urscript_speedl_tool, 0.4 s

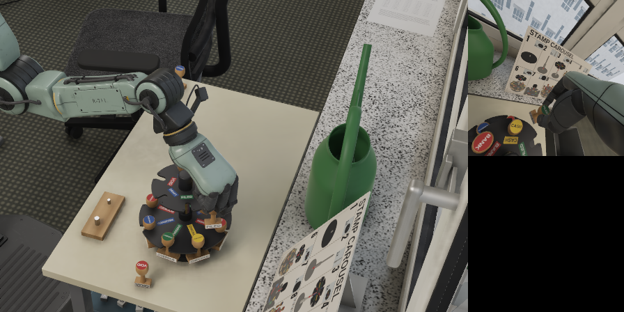R 7 1094 976, 0 100 1, 73 1 -68, 10, tips 20 36 148, 21 76 150, 9 54 76, -14 52 67. Camera 2032, 3 70 71, 100 -4 0

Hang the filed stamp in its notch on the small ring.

speedl(in_tool([-0.079, -0.071, 0.020, -0.01, -0.01, 0.03]), a=5)
rq_move(255)
set_thumb([0.000, 0.000, 0.000])
set_index([0.000, 0.000, 0.000])
set_middle([0.000, 0.000, 0.000])
set_ring([0.000, 0.000, 0.000])
